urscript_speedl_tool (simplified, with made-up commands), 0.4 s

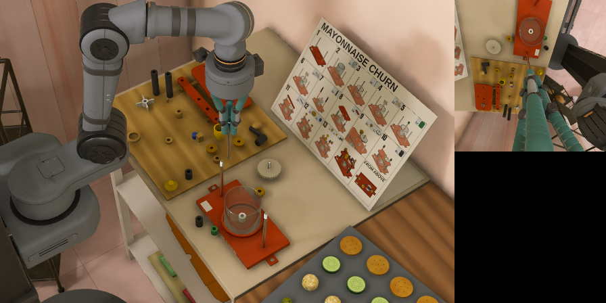R 9 1156 1025, 0 100 0, -5 0 -100, 6. Base. Camera 2265, 0 77 64, 100 0 0

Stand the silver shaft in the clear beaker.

speedl(in_tool([0.071, 0.123, 0.150, 0.00, 0.00, 0.00]), a=5)
rq_move(255)
set_base([0.000, 0.000, 0.000])
